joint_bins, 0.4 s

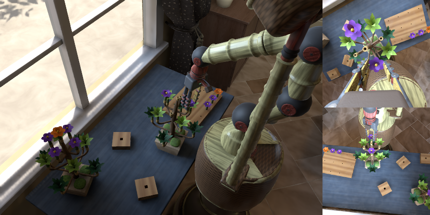R joints 1 -34 28 133 1 49 17, 296 -2 400, 8 1 -100, -33 -94 -4, 44. Torso joints 248. Base. Camera -83 839 1390, 36 -56 -75, -82 -56 3

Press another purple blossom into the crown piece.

124 138 124 117 125 143 134 57 128 128 128 128
